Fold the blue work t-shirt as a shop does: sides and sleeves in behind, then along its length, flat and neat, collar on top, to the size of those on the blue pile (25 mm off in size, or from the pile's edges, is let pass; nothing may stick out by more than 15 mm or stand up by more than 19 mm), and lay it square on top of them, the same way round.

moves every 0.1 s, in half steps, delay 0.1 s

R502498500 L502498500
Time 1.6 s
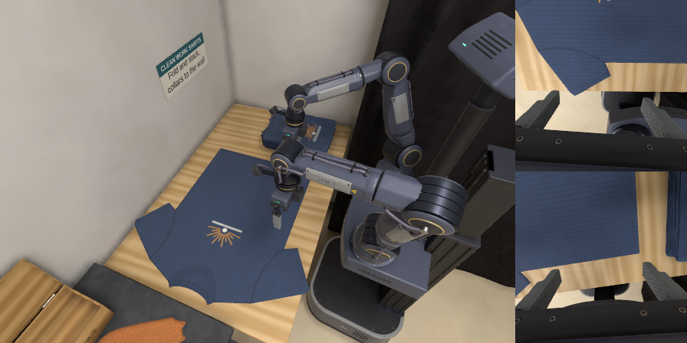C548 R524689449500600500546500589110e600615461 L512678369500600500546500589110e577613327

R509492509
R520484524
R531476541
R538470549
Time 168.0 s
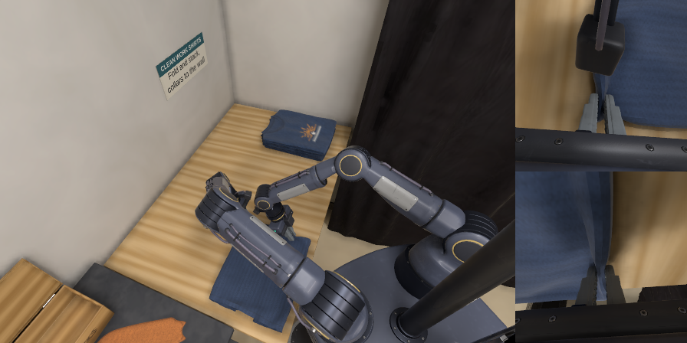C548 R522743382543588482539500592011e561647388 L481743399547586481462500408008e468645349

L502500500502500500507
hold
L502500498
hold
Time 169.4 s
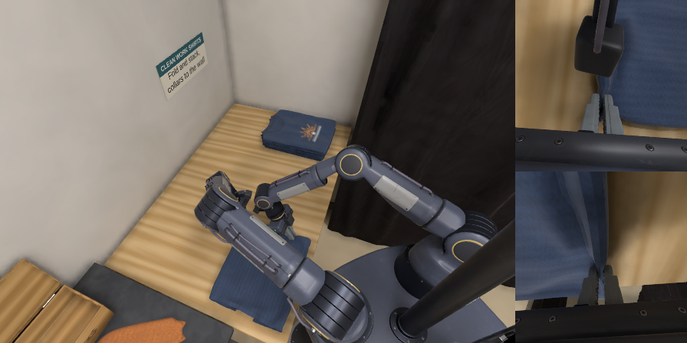C548 R521741382543588482539500592007e561645388 L481741399546587481462500407005e468643348

R502458496e508482503 L502458498e506474496
R502456498 L500456498e508472495
R502454500 L500454496
R502454496 L502454496
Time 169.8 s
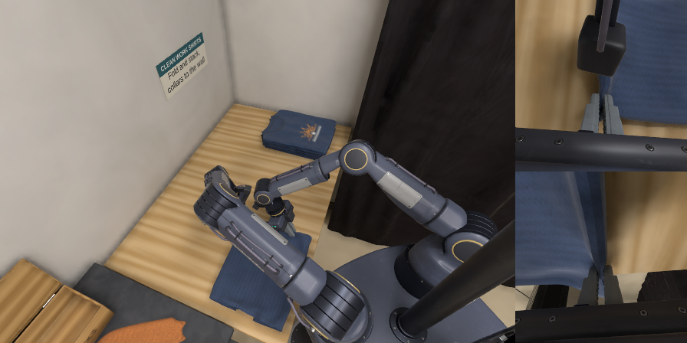C548 R521734382543588482538500592007e563640388 L481734399546587481461500408005e469637347

R502456496 L502454498
R502462496 L502460498
R502468498 L502466498
R502476498 L502476498
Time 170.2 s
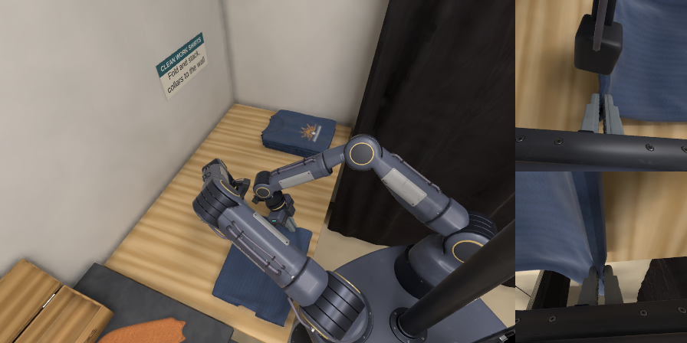C548 R521725382543588482539500592007e565635387 L481724398546587481461500408005e470632345

R502482498 L502484498
L502492498
hold
hold
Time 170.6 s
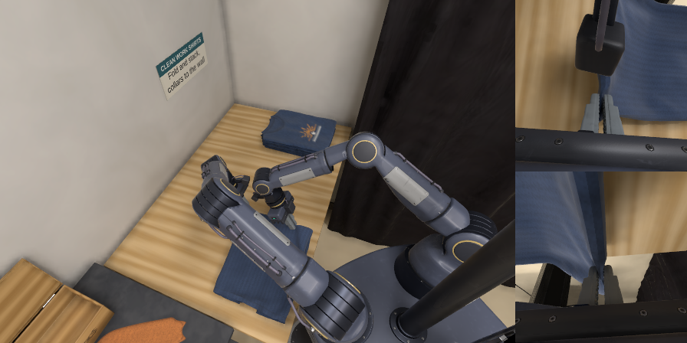C548 R521721381543588482539500592007e566633387 L481721398546587481461500408005e470630344

hold
R502498500 L502498498
R504494500502500498500 L502494498
R504490500 L502490500502498498500
R504486502504498498500 L504486500504498498500
R504484504 L504482500504498498500
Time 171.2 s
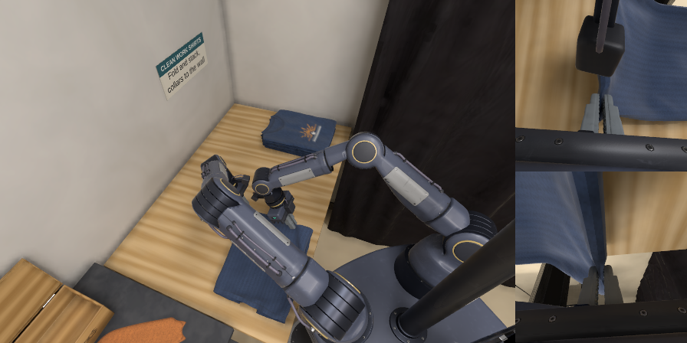C548 R521720382544588482539499592007e566633386 L481720398547586481462501408005e470629343

R506482506504498498500 L504478502506498498500
R507478509506496498500 L504478504506496498500
R507474509508494499500 L504476504506496498500
R507472511508494497500 L506472504506496496500
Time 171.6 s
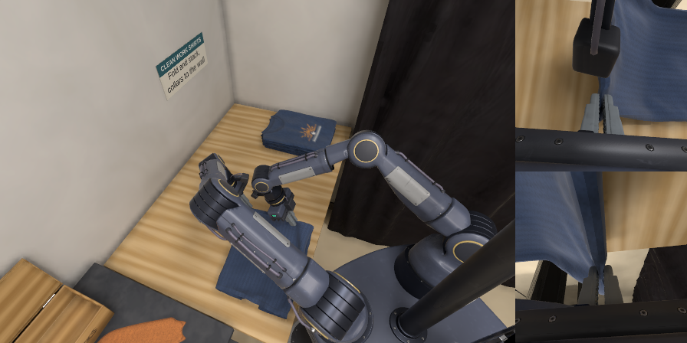C548 R522717383545588485537497593007e566630385 L481717399548586485463504407005e470627341

R509470515508494497500 L506470506508494497500
R509468519508494497500 L506468506508492497500
R512466521510492497500 L505464508510492497500
R512464523510490497500 L505462510510490497500
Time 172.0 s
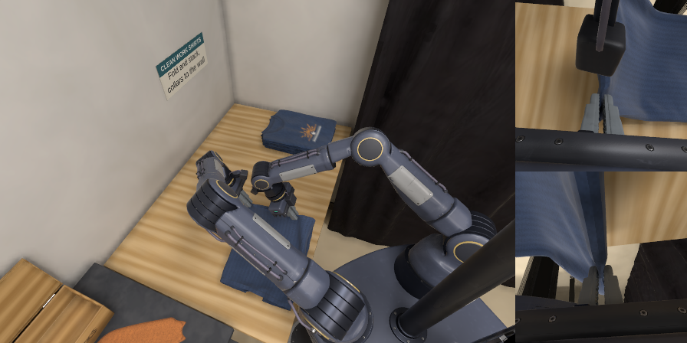C548 R523711386547588493533490594007e567627383 L482711400550586492468510406005e470624337

R512460525510488497500 L507460511510490497500
R512458529512488495500 L507458513512488497500
R511456533512488495500 L507456513512486497500
R511456535512486497500 L505456514512486497500
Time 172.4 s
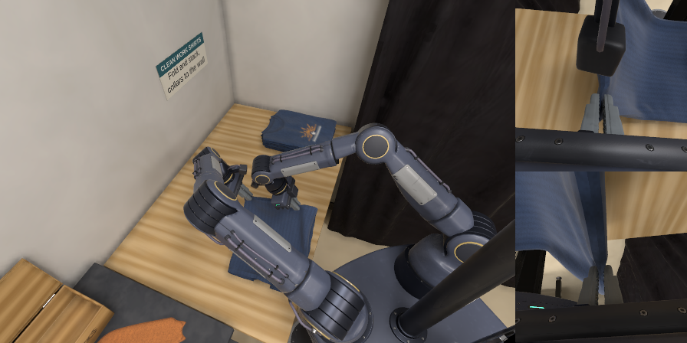C548 R525703392549587504525482595007e568622381 L483703403553585502475518405005e470619333

R511454537512484497500 L507454515512486497500
R513452541514484497500 L507452517514484497500
R511454543514482497500 L505452516514482499500
R508452547516482499500 L507450519514482499500
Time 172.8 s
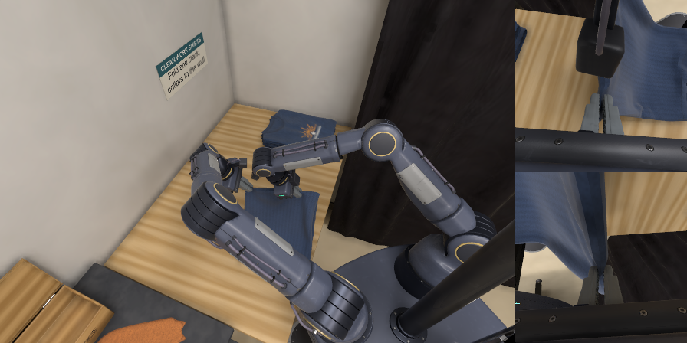C548 R526695399550585515516474595007e570617379 L483695406553583514484526405005e471614327

R508450547516480499500e516480499 L507450519514482499500
R506450549514480499500 L504450520514480499500
R506450551514480499500 L502450520516478499500
R504450552516480499500 L502450520516478499500
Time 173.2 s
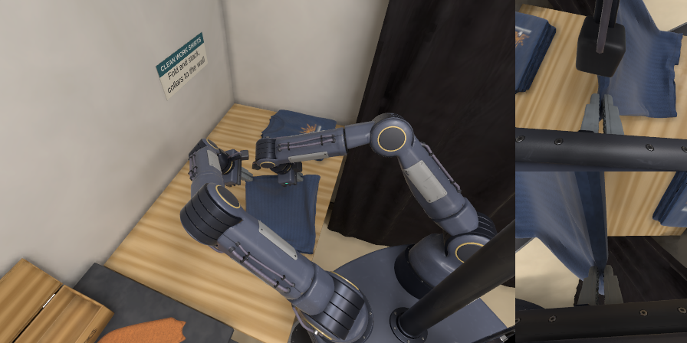C548 R527684410547582532501463593007e574613379 L484684411551581531498537407005e474608321

R502448554516478501500 L502450520516480501500
R498452554516478501500 L504450522514480501500
R498452554514478503500 L502450522514478503500
R496452554514478503500 L500450522514478503500
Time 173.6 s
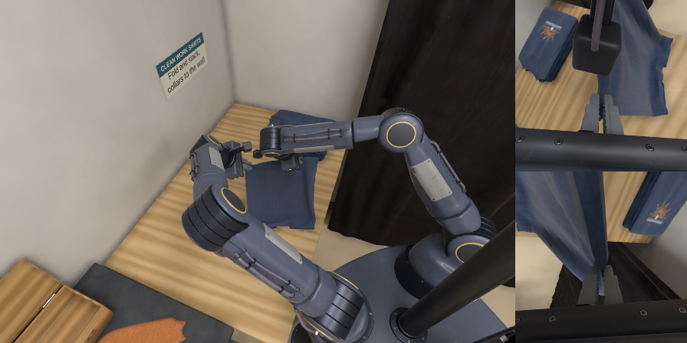C548 R527674421541578547488454588006e578609378 L484674415544577547512547412005e477603316

R494452554514478503500 L500452520514478503500
R490456551514478503500 L500454520514478503500
R488456549514478503500 L496456520512480503500
R488456549514480505500 L496458520512480503500
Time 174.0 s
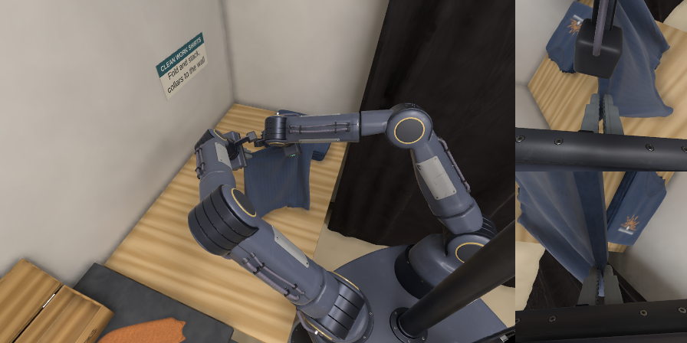C548 R525665432531574559476446581006e581606378 L483665420534572560524555420005e481598312

R488460545512480505500 L497460518512480505500
R486460545512480505500 L497460518512480505500
R487464541510482505500 L497462516510482505500
R485466537510484505500 L497466514508482505500
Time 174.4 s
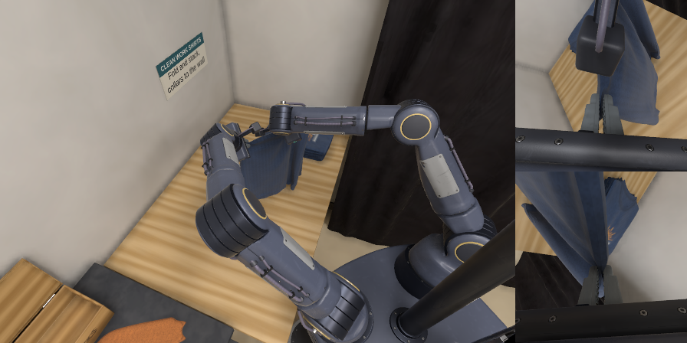C548 R522657441521570568468439573006e584604378 L482657424524568569532561428005e486595309

R485468535510484505500 L497468514508484505500
R487470531508484505500 L497472512508486505500
R488474527506486504500 L497474510508486505500
R488476523506488504500 L497476508506488504500
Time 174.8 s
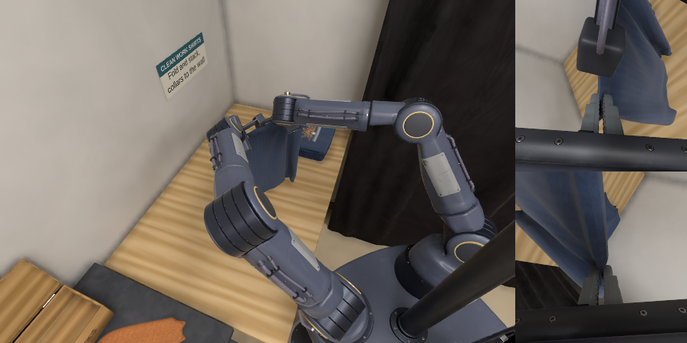C548 R518650450510566575461434564006e586604380 L481650427513565575539567436005e489592308

R488480521506490502500 L497478508506490504500
R491482517506490502500 L497480508506490502500
R493486513504492502500 L500484504504492502500
R497486510504494502500 L500488502502494502500
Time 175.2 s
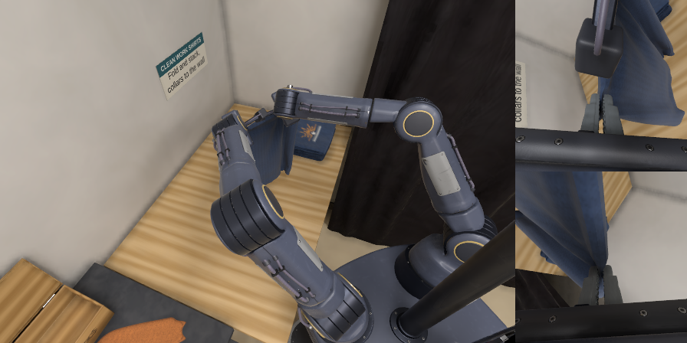C548 R515646455502564577458431558006e587604381 L480646429505562579542570442005e492591308

R500492506 L502492500
hold
hold
hold
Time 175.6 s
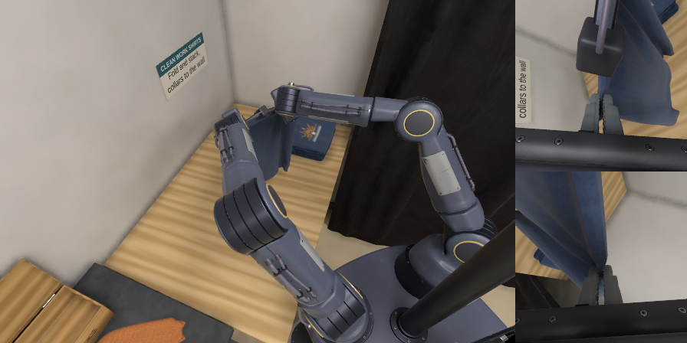C548 R514645456500562578457429556006e587604381 L479645430503561579543571444005e493590308

hold
hold
hold
R504496496
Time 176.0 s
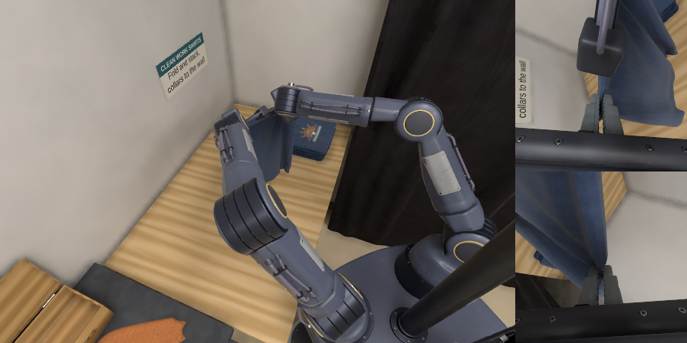C548 R514645456500562578457429556006e587604381 L479645430503561579543571444005e493590308

hold
hold
hold
hold
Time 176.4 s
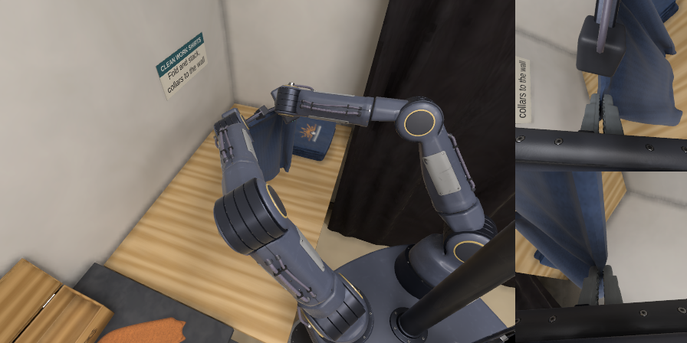C548 R514645456500562578457429556006e587604381 L479645430503561579543571444005e493590308

hold
hold
hold
hold
hold
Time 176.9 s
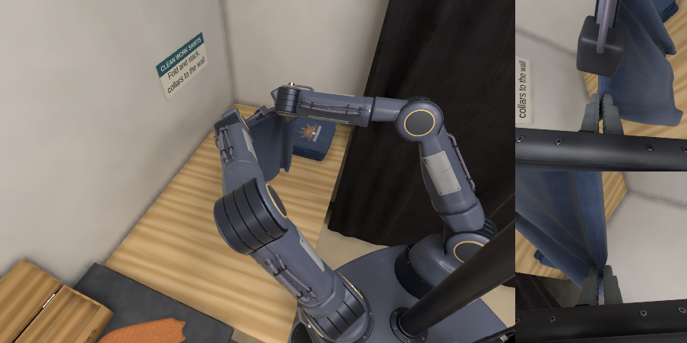C548 R514645456500562578457430556006e587604381 L479645430503561579543571444005e493590308

hold
B503500501
B512498506
B525497513
B538496520
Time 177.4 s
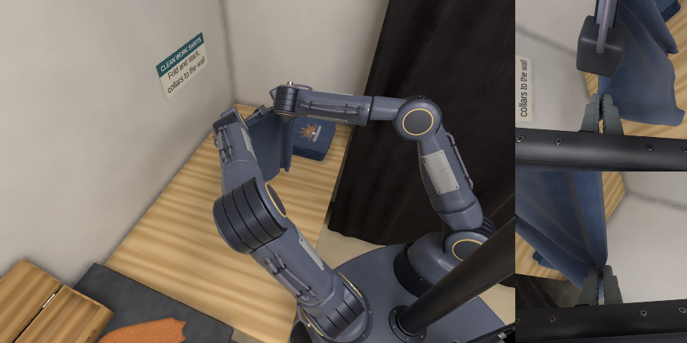C548 R513644457499562578456429556006e586604383 L478644430502561579543571444005e492590309

B548495525
B556494530
B561494533
B562494533
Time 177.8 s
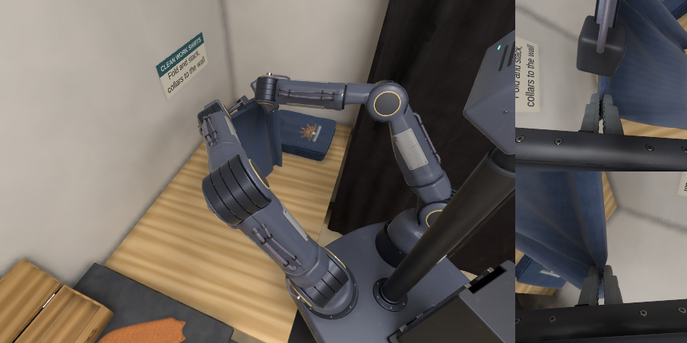C548 R494645472493562578452430552006e575604401 L461645443496561579548571448005e486591321

B560495532
B556495530
B549495526
B537496519
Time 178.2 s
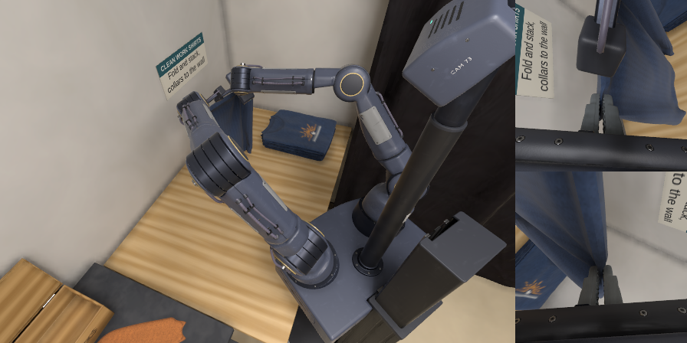C548 R471645487486562577447430548006e559604423 L442645455489561578552571452005e478590336

B525497513
B512499507
hold
hold
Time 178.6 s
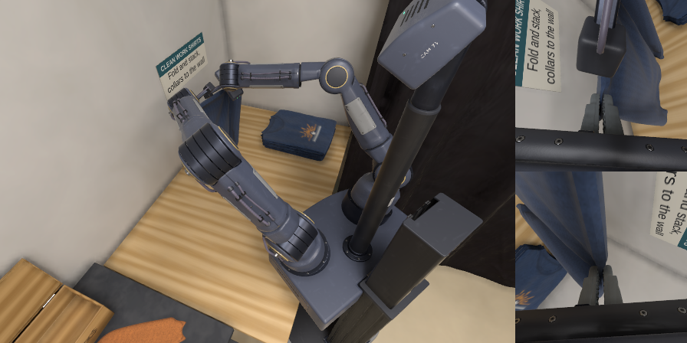C548 R463645491483563576446430546006e551603433 L434645458486561578554571454005e474590342

L502498500
hold
hold
hold
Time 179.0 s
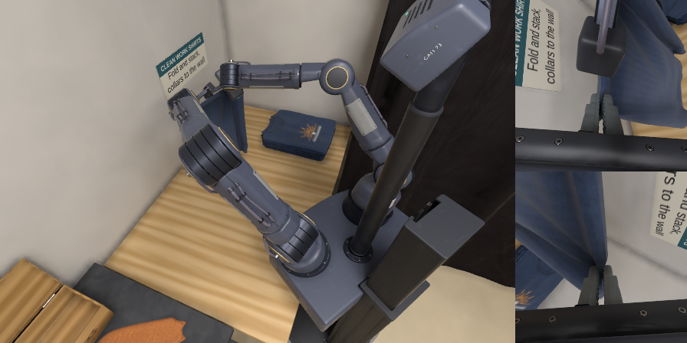C548 R463645491483562576446429546006e550604433 L435645458486561578554571454005e473590342

hold
hold
hold
hold
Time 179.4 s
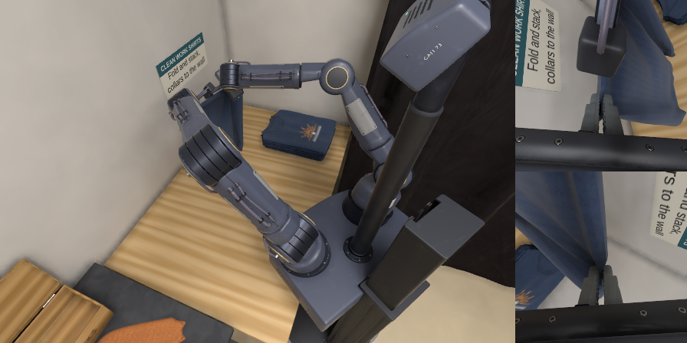C548 R463645491483562576446429546006e550604433 L435645458486561578554571454005e473590342

hold
hold
hold
hold
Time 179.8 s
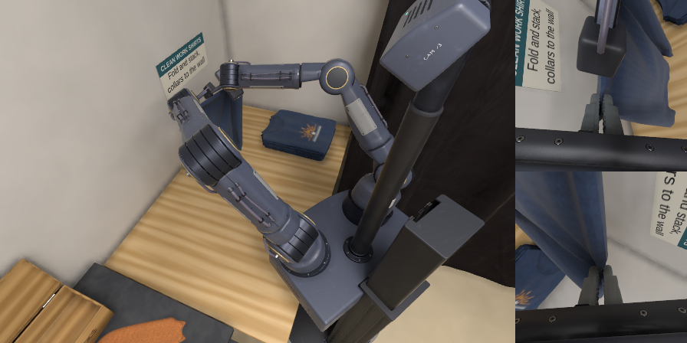C548 R463645491483562576446429546006e550604433 L435645458486561578554571454005e473590342

hold
hold
hold
hold
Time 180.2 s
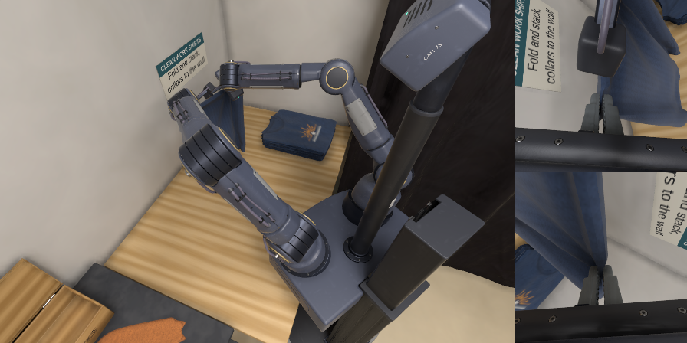C548 R463645491483562576446429546006e550604433 L435645458486561578554571454005e473590342

hold
hold
hold
hold
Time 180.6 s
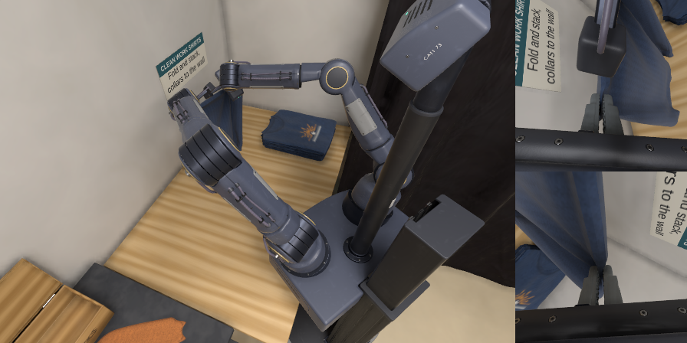C548 R463645491483562576446429546006e550604433 L435645458486561578554571454005e473590342

hold
hold
hold
hold
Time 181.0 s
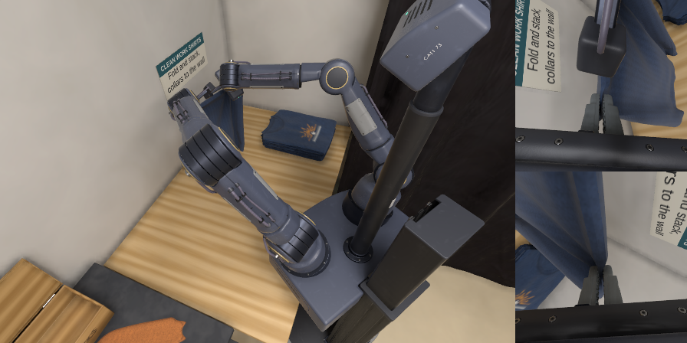C548 R463645491483562576446429546006e550604433 L435645458486561578554571454005e473590342

hold
hold
hold
hold
